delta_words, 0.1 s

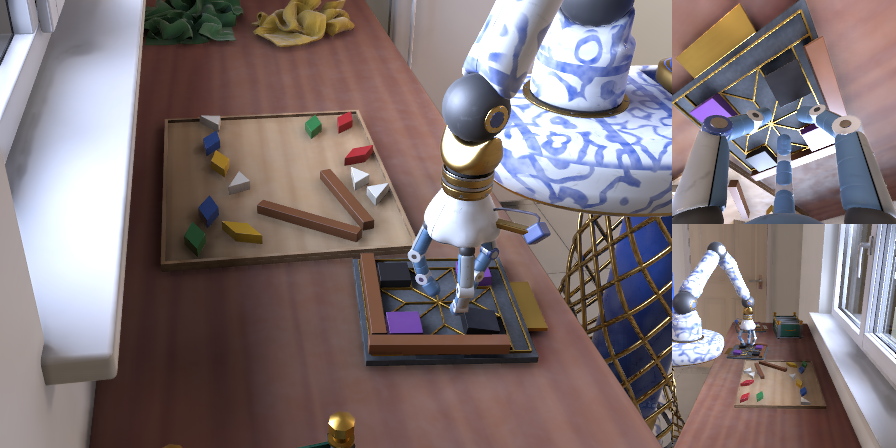R 164 612 800, 0 100 -1, -83 0 -55, 34, tips 0 -24 146, 22 12 147, -22 13 147. Base. Camera 667, 1 54 84, 100 -3 0

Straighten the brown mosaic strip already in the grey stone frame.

R right 1 down 14 near 1 close 1t500500500i500500500m500500500 B500500500
